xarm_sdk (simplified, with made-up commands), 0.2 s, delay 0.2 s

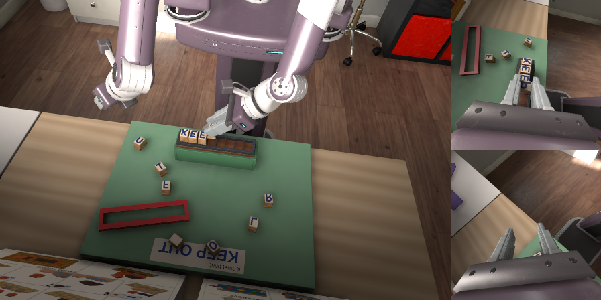R 363 -325 183, -40 -52 -75, -79 61 0, 48. L 384 -68 148, -1 -70 -72, -100 1 0, 25. Base. Camera 899 -1 765, -59 -3 -81, -13 99 5
right.set_servo_cartesian([363.4, -325.3, 183.0, 179.6, -41.1, -127.1])
right.set_gripper_position(430)
left.set_servo_cartesian([383.6, -67.7, 148.2, 179.7, -44.3, -90.2])
left.set_gripper_position(222)
base.move(0.0, 0.0, 0.0)

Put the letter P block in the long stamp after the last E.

right.set_servo_cartesian([363.3, -325.3, 183.1, 179.7, -41.1, -127.1])
left.set_servo_cartesian([384.6, -67.9, 136.1, 179.7, -44.3, -90.2])
left.set_gripper_position(186)
